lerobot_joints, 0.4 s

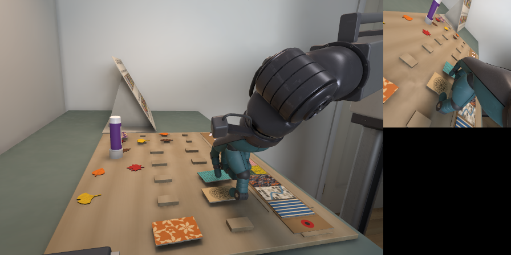R joints -14 79 168 -36 -93 111, 673 42 888, 0 -2 -100, -7 -100 2, 28, tips 16 15 107, 16 80 107, 7 36 87, -8 32 78, -18 32 70. Torso joints 706. Base. Camera 880 365 1100, -37 -89 -26, -93 36 5
{"j1.pos": -14.3, "j2.pos": 79.4, "j3.pos": 168.2, "j4.pos": -35.9, "j5.pos": -92.6, "j6.pos": 110.6, "grip.pos": 30, "thumb_x.pos": 16.0, "thumb_y.pos": 15.2, "thumb_z.pos": 107.1, "index_x.pos": 15.6, "index_y.pos": 80.4, "index_z.pos": 107.5, "middle_x.pos": 6.5, "middle_y.pos": 35.9, "middle_z.pos": 86.7, "ring_x.pos": -8.3, "ring_y.pos": 31.6, "ring_z.pos": 78.3, "little_x.pos": -18.3, "little_y.pos": 32.3, "little_z.pos": 70.3, "t1.pos": 705.7, "forward.pos": 0.0, "left.pos": 0.0, "turn_left.pos": 0.0}

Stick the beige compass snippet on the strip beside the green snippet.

{"j1.pos": -14.6, "j2.pos": 78.7, "j3.pos": 173.5, "j4.pos": -35.6, "j5.pos": -92.0, "j6.pos": 111.3, "grip.pos": 30, "thumb_x.pos": 15.9, "thumb_y.pos": 15.0, "thumb_z.pos": 107.0, "index_x.pos": 16.2, "index_y.pos": 81.0, "index_z.pos": 107.5, "middle_x.pos": 6.5, "middle_y.pos": 36.0, "middle_z.pos": 86.9, "ring_x.pos": -8.3, "ring_y.pos": 31.5, "ring_z.pos": 77.6, "little_x.pos": -18.0, "little_y.pos": 32.5, "little_z.pos": 70.1, "t1.pos": 705.7, "forward.pos": 0.0, "left.pos": 0.1, "turn_left.pos": 0.0}
